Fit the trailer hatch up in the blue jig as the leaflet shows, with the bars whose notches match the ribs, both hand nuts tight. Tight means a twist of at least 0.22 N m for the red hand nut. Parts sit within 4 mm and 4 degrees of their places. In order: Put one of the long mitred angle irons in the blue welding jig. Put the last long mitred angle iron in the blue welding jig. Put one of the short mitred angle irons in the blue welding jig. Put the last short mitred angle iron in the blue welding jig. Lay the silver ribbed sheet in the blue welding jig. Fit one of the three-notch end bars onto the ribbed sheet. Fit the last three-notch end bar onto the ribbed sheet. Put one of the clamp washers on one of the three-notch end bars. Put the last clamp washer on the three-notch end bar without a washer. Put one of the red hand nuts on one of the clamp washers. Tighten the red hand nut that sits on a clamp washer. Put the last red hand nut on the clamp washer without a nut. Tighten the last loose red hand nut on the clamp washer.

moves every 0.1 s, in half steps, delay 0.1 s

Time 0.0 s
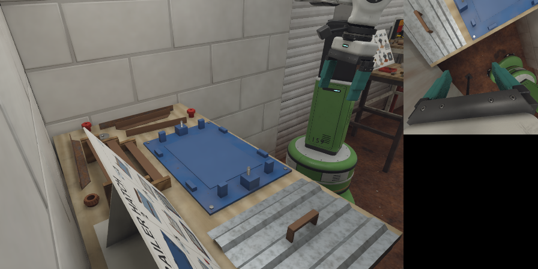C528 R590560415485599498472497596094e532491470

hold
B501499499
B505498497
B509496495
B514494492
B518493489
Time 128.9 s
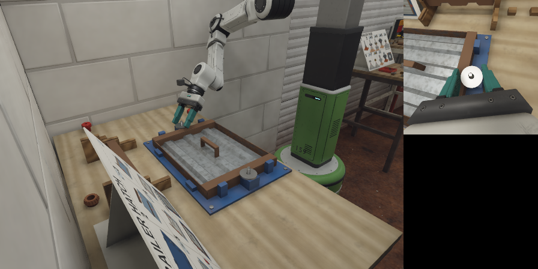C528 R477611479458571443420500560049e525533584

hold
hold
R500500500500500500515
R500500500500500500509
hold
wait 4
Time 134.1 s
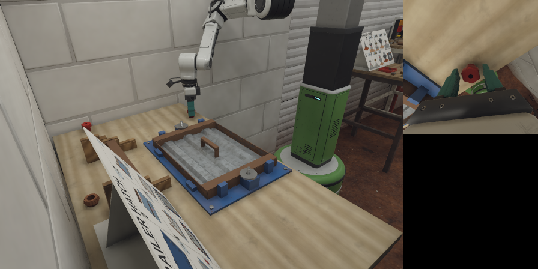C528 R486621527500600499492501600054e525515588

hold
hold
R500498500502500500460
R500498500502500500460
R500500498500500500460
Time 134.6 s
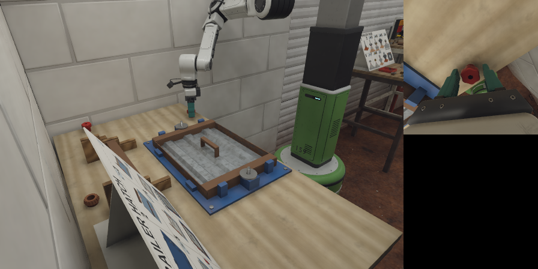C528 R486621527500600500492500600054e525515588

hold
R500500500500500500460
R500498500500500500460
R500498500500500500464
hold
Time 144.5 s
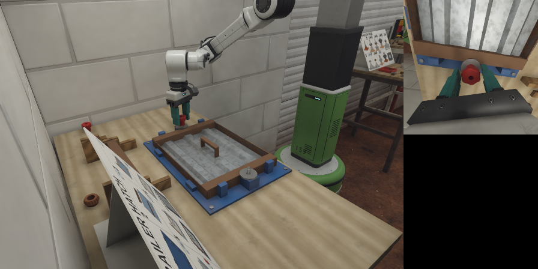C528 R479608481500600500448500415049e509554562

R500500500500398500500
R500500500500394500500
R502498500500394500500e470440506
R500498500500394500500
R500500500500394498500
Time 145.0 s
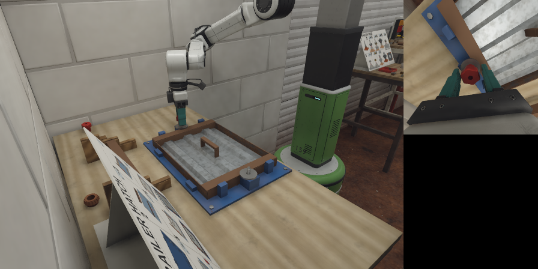C528 R479608481500600500540500408049e501538564

R500500500500394498500
R500498502500396500500e474442494
R500498500500396500500
R500500500500394500500
R500500500500394500500
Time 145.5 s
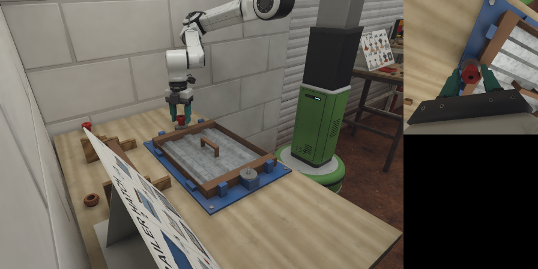C528 R479608481500600500598500483049e494524562

R502498500500394500500e479446485
R502498500500394500500
R500500500500394500500
R500500500500394500500
R500498500500396500500
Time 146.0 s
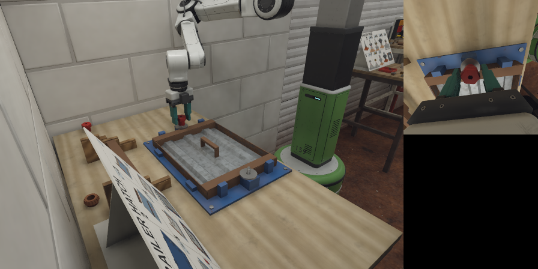C528 R479608481500600501561500579049e489511557

R500498500500396500500
R500500502500394500500e485450475
R500500500500394500500
R500498500500394500500
R500498500500394500500e495480488
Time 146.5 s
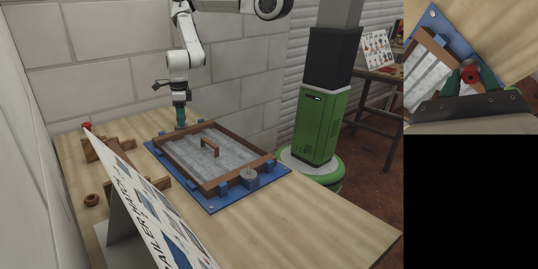C528 R479608481499600500477499597049e485498550

R500500500500394500500e500502500
R500500500500396500500e500500500
R500500500500396500500
R500498500500402500500
R500498500500438500500
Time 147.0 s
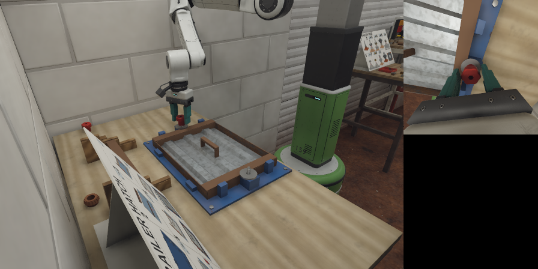C528 R479608481499600500406499535049e484494547

R500498500500476500500
hold
R500500500500500500460
R500500500500502500460
R500500500500502500460
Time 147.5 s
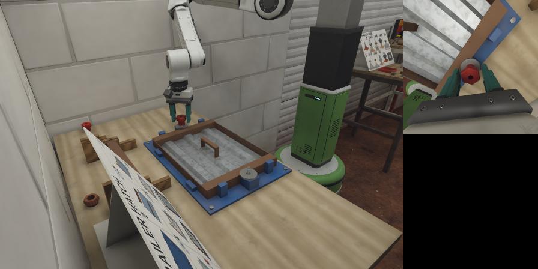C528 R479608481499600500401499517049e483493546

hold
hold
R502500500500500500460
R500500500500500500464
hold
R500500500500506500500
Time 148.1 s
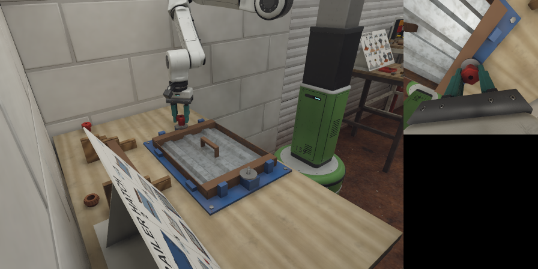C528 R479608481499600500402499518035e483493546

R500500500500544500500
R500500500500586500500
R500500500500604500500
R500500500500608500500
R500500500500608500500
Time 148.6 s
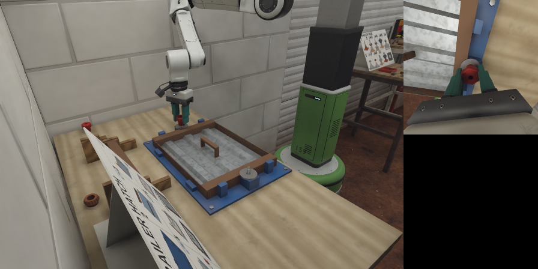C528 R479608481499600500430499571035e486502552

R500500500500608500500
R500500500500608500500
R500500500500608500500
R500500500500608500500
R500500500500608500500
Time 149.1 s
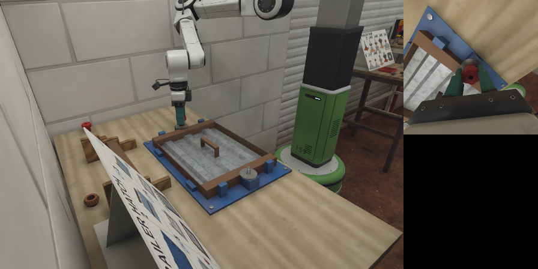C528 R479608481500600501523499597035e490515559

R500500500498608500500
R500500500498608500500
R500500500500608500500
R500500500500608500500
R500500500500608500500e524552507
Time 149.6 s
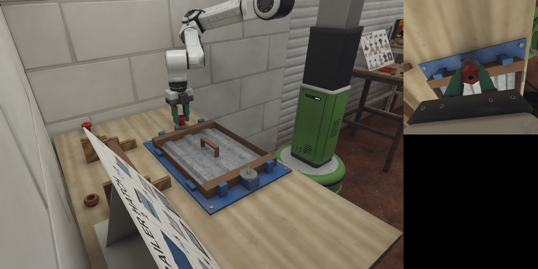C528 R479608481501600501595499532035e497530563

R500500500500608500500
R500500500500608502500
R500500500500608502500e526552502
R500500500500608500500
R500500500500606500500
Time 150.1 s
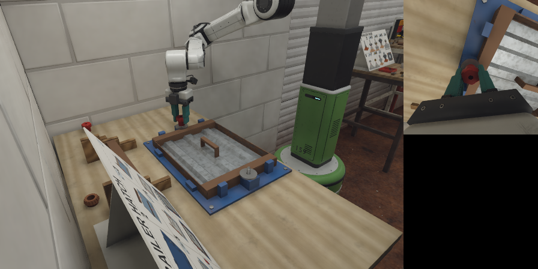C528 R479608481501600500578499437035e504545563

R500500500500608502500
R500500500500608500500
R500500500500608500500e529548488
R500500500500608502500e514522493
R500500500500608500500e500500500
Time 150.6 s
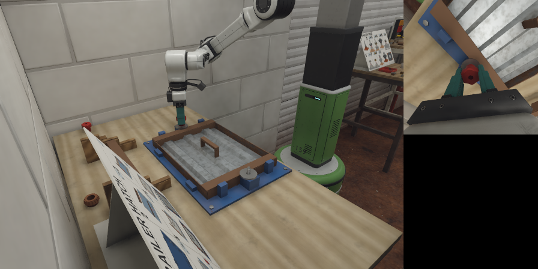C528 R479608481500600500488500401035e511558561

R500500500500600500500e498496502
R500500500500562500500e498496500
R500500500500522500500
hold
hold
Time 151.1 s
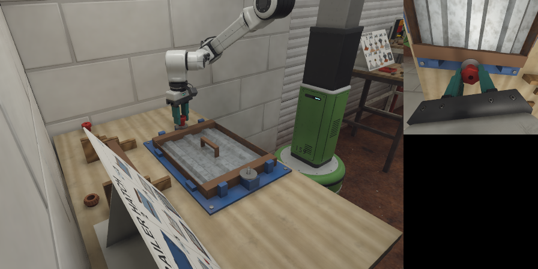C528 R479608481500600499436500423035e511557561

R500500500500500500514
hold
hold
hold
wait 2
R500498500500494500500
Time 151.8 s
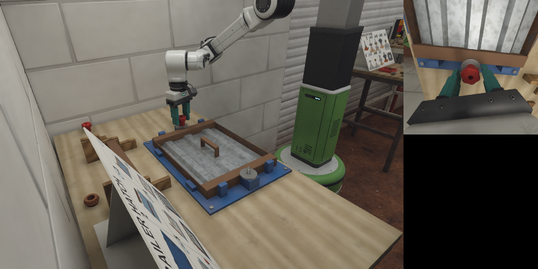C528 R479609481500600499436500423049e511557561

R500498500500456500500
R500500500500414500500
R502500500500396500500e465438514
R502500500500392500500
R500498500500392500500
